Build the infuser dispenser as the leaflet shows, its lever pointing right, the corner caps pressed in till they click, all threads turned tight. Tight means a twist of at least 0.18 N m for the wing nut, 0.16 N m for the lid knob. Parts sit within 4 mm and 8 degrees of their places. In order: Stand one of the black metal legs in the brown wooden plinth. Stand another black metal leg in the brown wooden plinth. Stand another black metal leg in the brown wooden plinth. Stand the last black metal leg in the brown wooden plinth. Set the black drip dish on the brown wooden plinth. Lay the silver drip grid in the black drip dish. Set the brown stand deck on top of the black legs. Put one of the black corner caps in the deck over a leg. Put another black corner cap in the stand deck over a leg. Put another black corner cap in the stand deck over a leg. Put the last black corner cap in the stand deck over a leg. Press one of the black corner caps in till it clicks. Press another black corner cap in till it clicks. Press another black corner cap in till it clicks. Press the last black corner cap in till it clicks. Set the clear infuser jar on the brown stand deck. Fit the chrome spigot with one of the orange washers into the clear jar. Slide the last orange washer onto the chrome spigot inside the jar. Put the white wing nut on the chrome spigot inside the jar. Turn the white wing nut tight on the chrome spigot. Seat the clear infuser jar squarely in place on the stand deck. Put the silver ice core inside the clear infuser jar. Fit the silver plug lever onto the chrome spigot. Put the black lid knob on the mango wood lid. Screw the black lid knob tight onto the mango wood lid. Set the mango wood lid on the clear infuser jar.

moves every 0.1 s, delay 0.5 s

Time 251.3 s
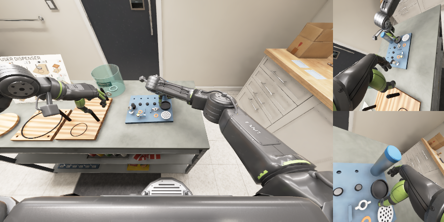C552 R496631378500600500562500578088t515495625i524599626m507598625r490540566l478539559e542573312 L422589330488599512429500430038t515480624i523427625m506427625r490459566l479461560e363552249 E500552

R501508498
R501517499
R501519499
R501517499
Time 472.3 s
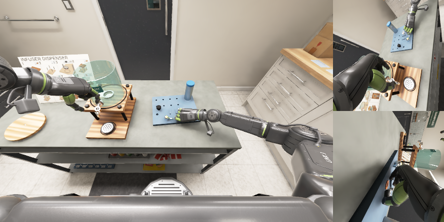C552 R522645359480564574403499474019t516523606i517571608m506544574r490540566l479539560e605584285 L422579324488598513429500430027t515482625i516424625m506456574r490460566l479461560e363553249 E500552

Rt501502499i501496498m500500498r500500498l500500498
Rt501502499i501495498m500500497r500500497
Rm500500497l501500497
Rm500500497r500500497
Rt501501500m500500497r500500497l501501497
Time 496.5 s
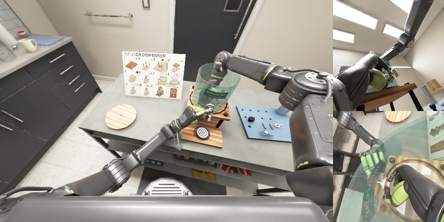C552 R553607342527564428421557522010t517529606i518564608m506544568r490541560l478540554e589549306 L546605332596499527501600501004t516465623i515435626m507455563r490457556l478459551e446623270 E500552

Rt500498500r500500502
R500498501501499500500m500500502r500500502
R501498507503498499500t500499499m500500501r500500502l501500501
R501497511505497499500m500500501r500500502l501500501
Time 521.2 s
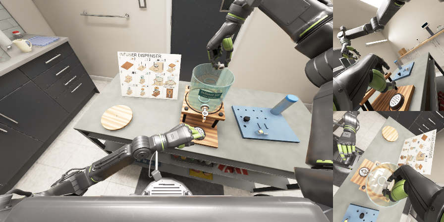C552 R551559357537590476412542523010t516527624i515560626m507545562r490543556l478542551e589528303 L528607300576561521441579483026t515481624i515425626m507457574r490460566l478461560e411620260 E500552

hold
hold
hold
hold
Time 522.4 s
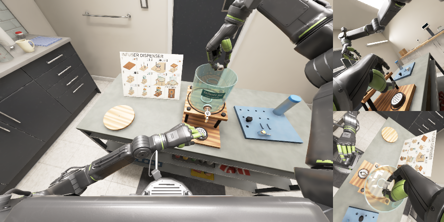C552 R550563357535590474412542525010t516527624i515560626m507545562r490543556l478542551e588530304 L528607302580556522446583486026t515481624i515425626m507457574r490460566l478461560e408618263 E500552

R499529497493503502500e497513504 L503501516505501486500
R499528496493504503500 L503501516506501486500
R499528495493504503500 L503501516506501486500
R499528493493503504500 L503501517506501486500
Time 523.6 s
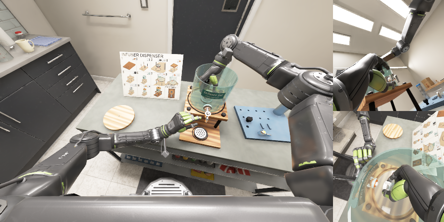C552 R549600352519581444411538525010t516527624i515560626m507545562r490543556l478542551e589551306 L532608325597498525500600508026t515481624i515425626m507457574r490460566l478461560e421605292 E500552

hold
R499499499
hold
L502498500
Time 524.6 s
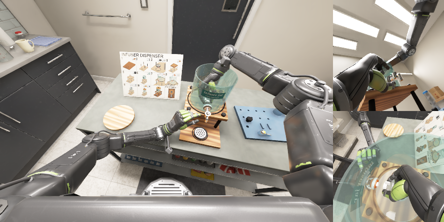C552 R549604350516579441411537525010t516527624i515560626m507545562r490543556l478542551e590555305 L534608328596490525508599511026t515481624i515425626m507457574r490460566l478461560e429606293 E500552

L509498502
L507498502
L503498500
hold
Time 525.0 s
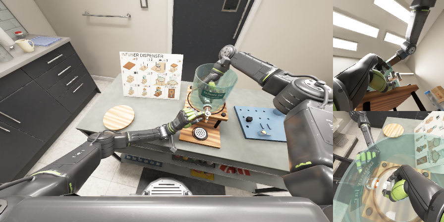C552 R549604350516579441411537525010t516527624i515560626m507545562r490543556l478542551e590555305 L539606330596489527508599512026t515481624i515425626m507457574r490460566l478461560e434606294 E500552

hold
L499499499
hold
Lt500496500i500506500
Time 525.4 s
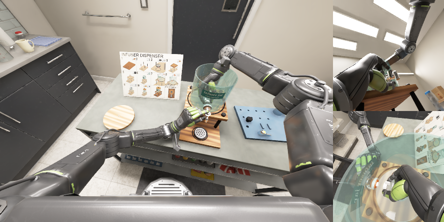C552 R549604350516579441411537525010t516527624i515560626m507545562r490543556l478542551e589555305 L543606331596489527508599512026t515481624i515425626m507457574r490460566l478461560e437606294 E500552

hold
Lt500496500i500506500
Lt500496500i500506500
Li500506500
Lt499496500i500506500
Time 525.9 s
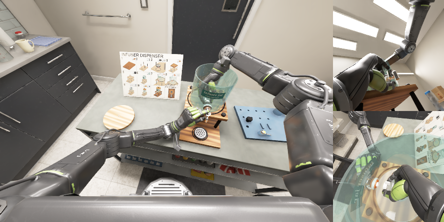C552 R548604350516579441411537525010t516527624i515560626m507545562r490543556l478542551e590555305 L543606331596489527508599512023t515480624i515427626m507457574r490460566l478461560e437606294 E500552

Lt499496500i500506500
Lt500496500i501506500
Lt500496500i501507500
Lt500496500i500502499
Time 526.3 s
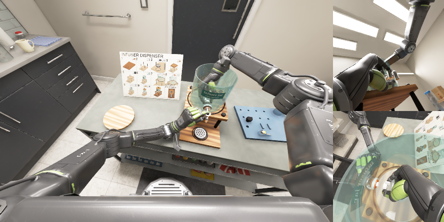C552 R548604350516579441411537525010t516527624i515560626m507545562r490543556l478542551e590555305 L543606331596489527508599512016t515476624i515434626m507457574r490460566l478461560e437606294 E500552

Lt501487496i502515494m500500499r500500499l501500499
Lt503472490i505528487m500500497r500500497l501500497
Lt505461481i508538478
Lt506461480i509540476m500500497r500500497
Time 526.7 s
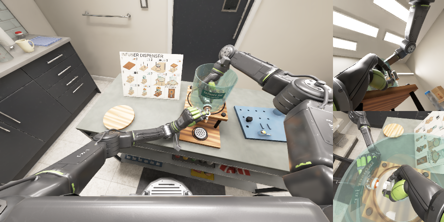C552 R549604350516579441411537525010t516527624i515560626m507545562r490543556l478542551e590555305 L543606331596489527508599512010t515472624i516439626m507457574r490460566l478461560e437606294 E500552

Lt505460479i509542473m500500497r500500497l501500497
Lm500500497
L499498498498500501500t505463480i510544472m500500497r500500497
L499497498495500504500t503469486i508539479m500500497r500500497l500500498
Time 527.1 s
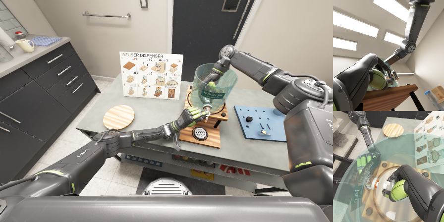C552 R549604350516579441411537525010t516527624i515560626m507545562r490543556l478542551e590555305 L543606331595489527508599512006t515469624i516440626m507457572r490460563l479461557e437606294 E500552

L499496499494500505500t502477491i506532485m500500497l500500498
L499496500493500505500t501484495i505527489m500500497r500499497l500500498
L499497501494500504500t502478492i506530486m500500497l500499498
L500498502t503473488i507534483
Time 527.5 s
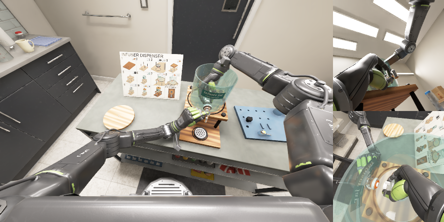C552 R548604350516579441411537525010t516527624i515560626m507545562r490543556l478542551e590555305 L543606331596490528508599511005t516467623i516438626m507456568r490460560l479461555e437606294 E500552

Lt504467485i508536480m500499498r499499499
L500500501t505464482i509540476l500499499
Lt505461480i510543473r499498499
hold
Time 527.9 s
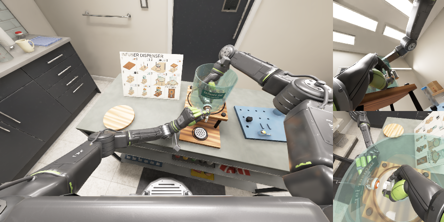C552 R549604350516579441411537525010t516527624i515560626m507545562r490543556l478542551e590555306 L543605331596499528501600502006t515469624i515440626m507456564r491459557l479460552e432605294 E500552

Ll500499500
L499501500
L499504500
L499505500
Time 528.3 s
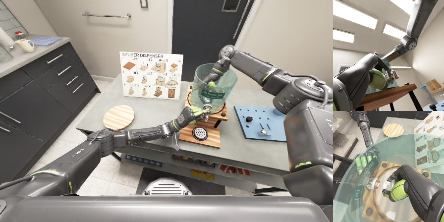C552 R549604350516579441411537525010t516527624i515560626m507545562r490543556l478542551e590555306 L544605332596499528501600501006t515468623i515439626m507455563r490458556l478459551e432605295 E500552

Lt505464481
hold
hold
Lt502481493i504526490
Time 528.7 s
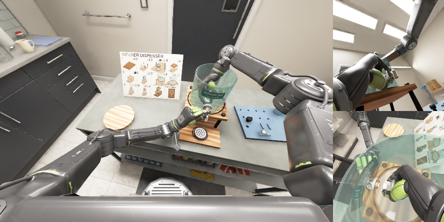C552 R549604350516579441411537525010t516527624i515560626m507545562r490543556l478542551e590555306 L543605332596499528501600502005t515467623i515438626m507455563r490457556l478458551e432605295 E500552

Lt500501500i500501500
Lt500502500i500498500
Lt500503500i499495500
Lt501509500i499490499m500500502r500501502l500501501
Lt501514501i500486499m500501507r501503503l501502505
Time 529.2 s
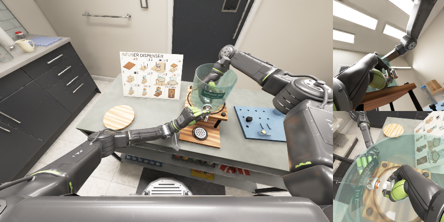C552 R549604351516579441411537525010t516527624i515560626m507545562r490543556l478542551e589555306 L543606332596499528501600502005t514466623i515437626m507455563r490457556l478458551e433605295 E500552

Lt501511501i500488499m500501509r500502506l500501503
Li500492499m499501507r500501504l501501505
Li500501500m499500505l501501504
Li500504500r500499504
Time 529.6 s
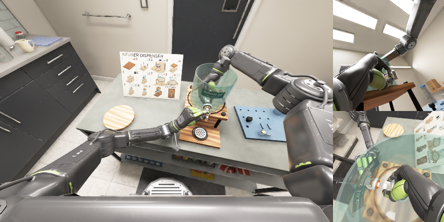C552 R549604350516579441411537525010t516527624i515560626m507545562r490543556l478542551e589555305 L543607332596499528500600501010t514469623i515434626m507455563r490457556l478458551e432605294 E500552

L496498498i500504501m500500502l500501502
L491498496r500500502l500500502
L487499495r500500502
L486499495
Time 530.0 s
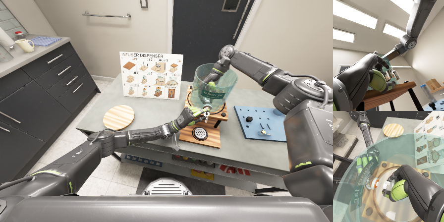C552 R549604350516579441411537525010t516527624i515560626m507545562r490543556l478542551e590555305 L543607332596499528500600501028t515481624i515420625m506457572r490460562l478460557e432605294 E500552

L486499495r500500501
L487499495500500500500e488497500
L489499496e490496501
L494498497
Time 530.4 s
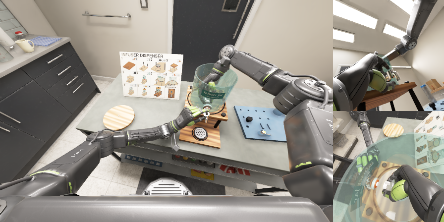C552 R548604350516579441411537525010t516527624i515560626m507545562r490543556l478542551e589555305 L541606331596499528500600501026t515482624i515424626m506457574r490459565l478461559e429605294 E500552

hold
hold
hold
L501501499504500497500
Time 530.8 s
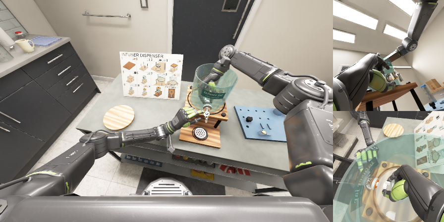C552 R549604350516579441411537525010t516527624i515560626m507545562r490543556l478542551e590555305 L536606330596500528500600501026t515482624i515424626m506457574r490459566l478461560e424604293 E500552

L503502500508500494500
L507502500508501494500
L509500500505501495500
L509498501503500497500
L509498502
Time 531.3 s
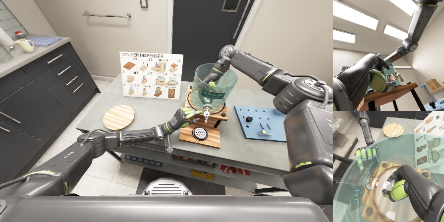C552 R549604350516579441411537525010t516527624i515560626m507545562r490543556l478542551e590555305 L535606329596499528500600502026t515482624i515424626m506457574r490459566l478461560e425605293 E500552

L509498502
L508497502
L505498501
hold
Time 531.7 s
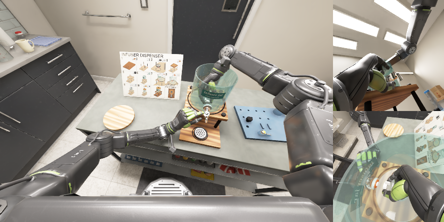C552 R549604350516579441411537525010t516527624i515560626m507545562r490543556l478542551e589555305 L539607330596488527509599512026t515482624i515424626m506457574r490459566l478461560e433606294 E500552

L499499499
hold
hold
hold
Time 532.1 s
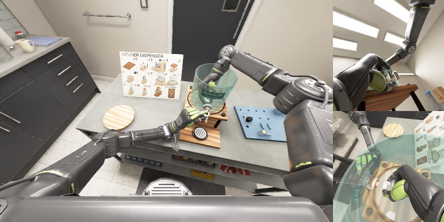C552 R549604350516579441411537525010t516527624i515560626m507545562r490543556l478542551e590555305 L543606331596488527509599512026t515482624i515424626m506457574r490459566l478461560e437606294 E500552

Rt500516496 Lt500496501i500506500
hold
Lt500495500i500506500
Lt500494500i500506500
Lt500494500i500506500
Lt500495500i500506500
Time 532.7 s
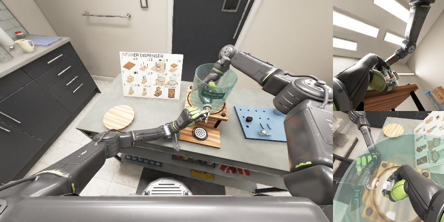C552 R549604350516579441411537525010t515528624i515560626m507545562r490543556l478542551e590555305 L543606331595488527509599512025t515481624i515425626m506457574r490459566l478461560e437606294 E500552

Lt500494500i500507500
Rt502515496 Lt500494500i500507500
Lt500494500i501507500
Lt501490497i502510497
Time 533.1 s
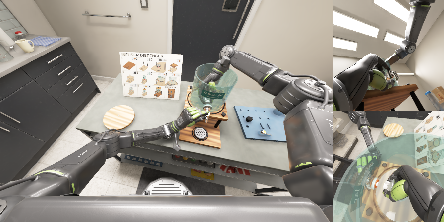C552 R549604350516579441411537525010t514528624i515561626m507545562r490543556l478542551e590555305 L543606331595488527509599512014t515474625i515433626m506457574r490459566l478461560e437606294 E500552

Lt503473489i505526488m500500497r500500498l501500498
Lt505459479i508538477r500500497
Lt505459479i508540476m500500497l501500497
Lt505461479i509542474m500500497r500500497
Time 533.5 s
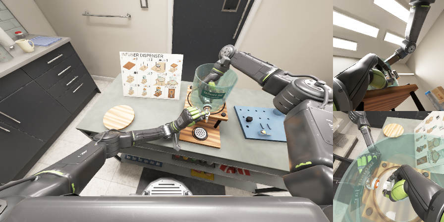C552 R549604350516579441411537525010t514528624i515561626m507545562r490543556l478542551e590555305 L543606331595488527509599512008t515471626i515438627m506457574r490459566l478461560e437606294 E500552

L499499498498500502500t505460478i510544472m500500497r500500497l501500497
L500497498495500504500t504467484i508539478m500500497
L501495499494500505500t502476490i506534484m500500497r500500497l500500498
L501494499494500506500t501483493i505529488m500500497l500500498
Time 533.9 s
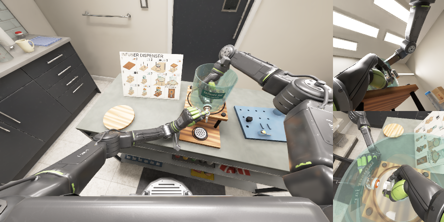C552 R549604350516579441411537525010t515528624i515561626m507545562r490543556l478542551e589555305 L543606331595488527509599512005t516467624i515438626m506456571r490459563l479461558e437606294 E500552

L501496500495500505500t501484495i505526490m500500497r500499497l500500498
L501497501497500502500t501483494i504525490m500500497l500499498
L500499502t502479492i505526489m500500497r500499498l500499498
Lt503473490i506529487m500499498
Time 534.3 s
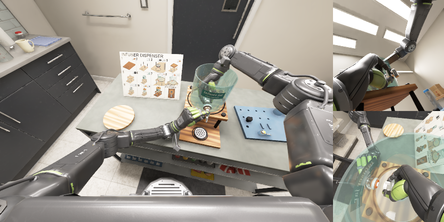C552 R548604350516579441411537525010t515528624i515561626m507545562r490543556l478542551e590555305 L543606331596494528504600507004t516466624i515437626m506456568r490460560l479461555e434605294 E500552

Rt503515496i502485495 Lt504470487i507533483r499499499l500499499
Lt504466485i508537480
Lt505463481i509540476r499499499l500499499
R499499498499501500500 Lt505459478i510543472r500499499
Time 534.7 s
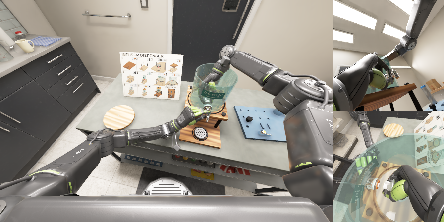C552 R549604350516579441411537525010t515528624i515561626m507545562r490543556l478542551e590555306 L544605332596500528500600502006t515468624i515438626m506456563r490459557l479460552e432605295 E500552

R499499496498501500500
R499499494497500500500 Lt505461479i510544472
R499499493497500500500 Lt505462480
R499499494
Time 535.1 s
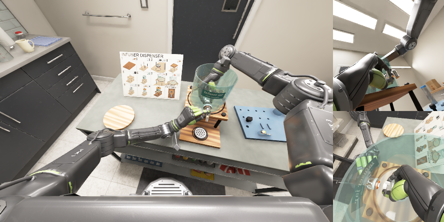C552 R549604350516579441411537525010t516528624i515560626m507545562r490543556l478542551e590555306 L544605332596499528500600502006t515467624i515438626m506455563r490458556l478459551e432605295 E500552

R499498495
R498498495
R498499495499500499500
R498499496499500497500
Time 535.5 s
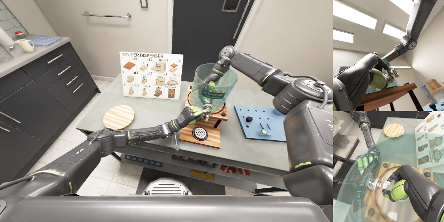C552 R548604348515577438411538525010t516528624i515560626m507545562r490543556l478542551e590555305 L544605332596500528500600502005t516465623i515436626m506455563r490457556l478458551e432605295 E500552

R497499496499500495500e496493503
R497499497499500494500e494492504 Lt504464481i510546472
R497499498498500492500
R497499498497500490500
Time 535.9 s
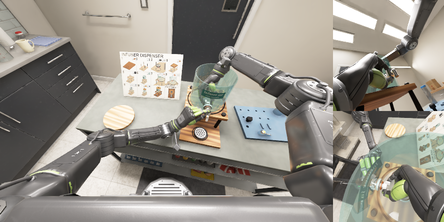C552 R548604347515576437411538524010t516528624i515560626m507545562r490543556l478542551e591555305 L544605332596500528500600502004t516465623i515436626m506455563r490457556l478458551e432605295 E500552

R497500498497500489500
R497499498497500490500
R498499498498500492500
R499499498499500495500
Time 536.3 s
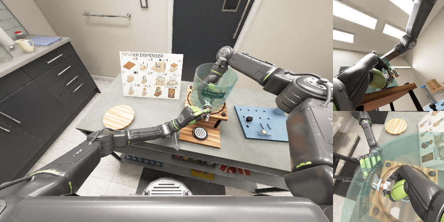C552 R548604346522573436415546524010t514528624i515560626m507545562r490543556l478542551e589553306 L543605332596500528500600502004t516465623i515436626m506455563r490457556l478458551e432605295 E500552

hold
hold
R499498500
R499498502
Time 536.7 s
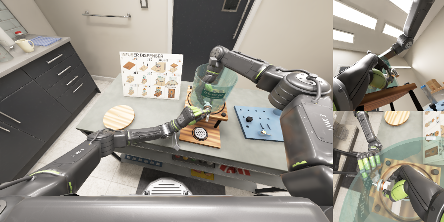C552 R548604346532567433422559521010t514528624i515560626m507545562r490543556l478542551e584552308 L544605331596499528500600502004t516465623i515436626m506455563r490457556l478458551e432605294 E500552

R500499504 Lt503464481i510547471
R500499505
hold
hold
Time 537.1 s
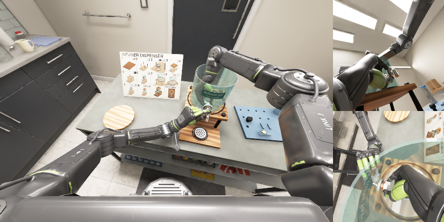C552 R548604346533566432423560521010t514528624i515561626m507545562r490543556l478542551e583551309 L544605332596500528500600502004t516465623i515436626m506455563r490457556l478458551e432605294 E500552

hold
R499498498
R499498496
hold
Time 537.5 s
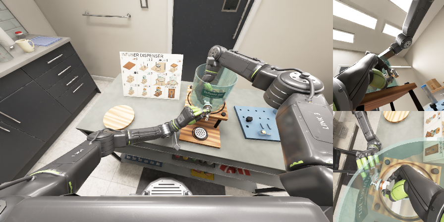C552 R548605348533566432423560521010t517527625i515560626m507545562r490543556l478542551e582552310 L544605332596500529500600502004t515465623i515436626m506455563r490457556l478458551e432605295 E500552

Lt503471487i509542477m500499499
Lt502478492i507536483m500499498r500499499l500499499
Lt500486495i505529488
Rt501512497i502489497 Li505527489
Rt500504499i501496499 Li504525490m500500501
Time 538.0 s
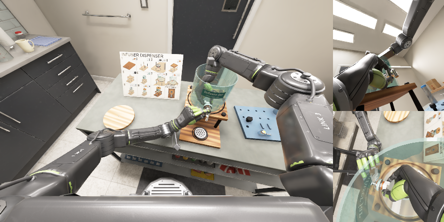C552 R548604347533566432423560521010t516527624i515560626m507545562r490543556l478542551e583552309 L544605332596500528500600502004t515465623i515436626m506455563r490457556l478458551e432605295 E500552

Rt500499500i500501500 Lt501481494l501501501
Rt499497500i499503500 Lr500500501
Rt499496500i499506500 Lt502474491i497525488
Rt498491499i499513499m500499505r500498503l500499504 Lt503469487i496527485
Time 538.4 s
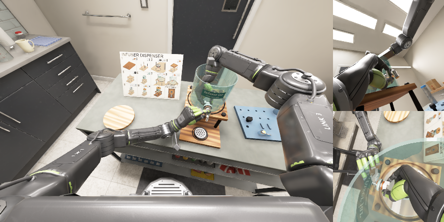C552 R548604347533566432423560521010t516527624i515560626m507545562r490543556l478542551e583552309 L544605332596500528500600502007t515468624i516438626m506454561r490456555l478458550e432605295 E500552

Rt499493499i500510499m500499504r500498506l500499503 Lt505465485i498531482
Rt499498500m500499507r500499504l501498506 Lt508466486i502531483
Rt500503500m500500506r500500502l500500503 Lt509474491i502524489r500500499l500499499
R499498501m500500506r500500502l500500503 Lt509478493i502519492l500499500
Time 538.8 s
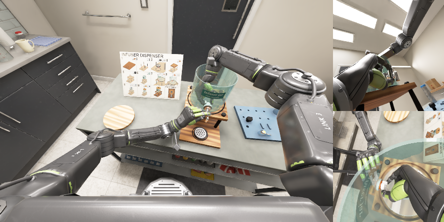C552 R548604347533566432423560521015t516524625i515562626m507545562r490543556l478542551e583552309 L544605332596500528500600501007t515471624i525442625m506454562r490457555l478458550e432605294 E500552

R500497504500500501500t500502500m500500505l500500502
R501496507501500502500r500500502 L499499499
R502495507501500503500r500500502 Li500520491
R503495506502504501500r500500502l501500501
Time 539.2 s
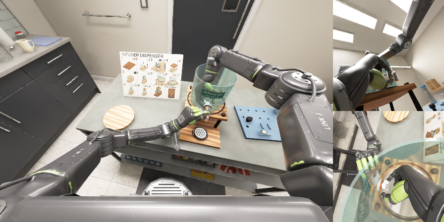C552 R548604347533566433423560521026t515518624i515573625m507544568r490541561l478540556e583552309 L544605332596500528500600501007t511470624i518442625m506454562r490457556l478458551e432605295 E500552

R503494505503509498500r500500502 Lt507477493l500501500
R504494503503513495500
R504494500503515493500r500499501l500499501
R504495498504516493500r500499501 Lt508477492
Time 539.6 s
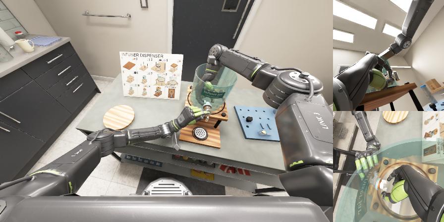C552 R549604349531567433422558522023t515520624i515573625m507544574r490541563l478540558e581552310 L544605332596500528500600502008t514471624i520442625m506454562r490457555l478458550e432605294 E500552

R504495498504517493500
R504494498504517493500e513490493
R504494498504516493500
R504494498504516492500
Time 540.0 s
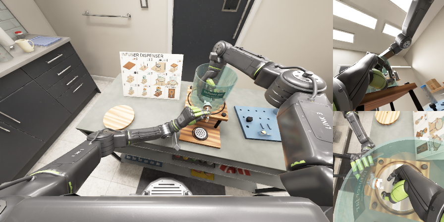C552 R550602352523569431430561537023t515520624i515573625m507544574r490541565l479540559e584550308 L544605332596500528500600501008t515471625i521442625m506454562r490457555l478458550e432605294 E500552

R503495498503516492500
R502495499503513494500
R502496499502510496500 Lt507478492i498522490r499500501
R501497498501506498500
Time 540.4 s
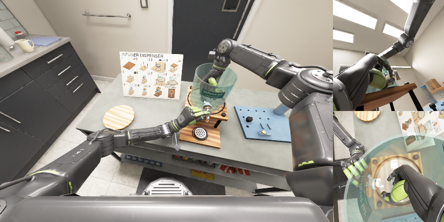C552 R552600352515570430446564554023t515520624i515573625m507544574r490540566l478539560e591546304 L544605332596500528500600502008t517470625i521441626m506454562r490457555l478458550e432605294 E500552

hold
Lt506472490i495527486
Lt506467487i494531482
Lt507469487i497530483r500500499
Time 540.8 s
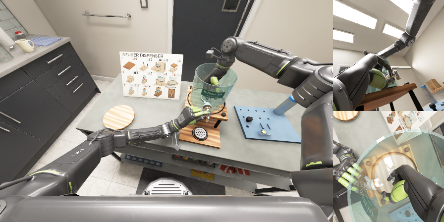C552 R553598352507572431465566566023t515520624i515573625m507544574r490540566l478539560e595544302 L544605332596500528500600502008t517470625i522441626m506454562r490457555l478458550e432605295 E500552

Lt507476491i502523490
Lt507471488i504526488
R498499500 Lt507468486i506530485
R498499500 Lt507464483i508534482
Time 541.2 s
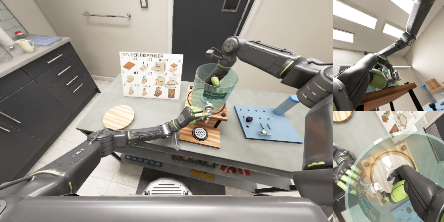C552 R553598351505573431468566568023t515520624i515573625m507544574r490540566l478539560e595543302 L544605331596500528500600501008t518470625i521441626m506454562r489457556l478458550e432605295 E500552

Lt507461480i509537478
Lt507458477i510541475
hold
Rt515513500i506492501
